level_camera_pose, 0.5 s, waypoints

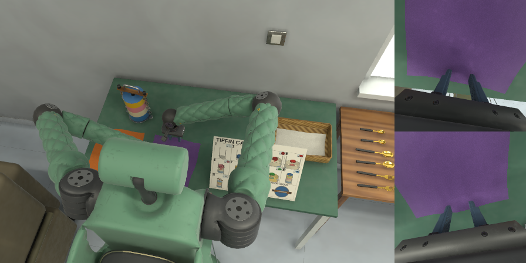R -193 1634 929, 0 100 0, -97 -1 25, 40. L -246 1649 727, 0 100 0, 97 0 -25, 40. Base. Camera 1672, -4 86 51, 100 5 0
R452908482500600500403499525040 L438912432500600500597500475040 B500500500

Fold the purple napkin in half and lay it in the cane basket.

R452913482499600500403499525040 L439913432
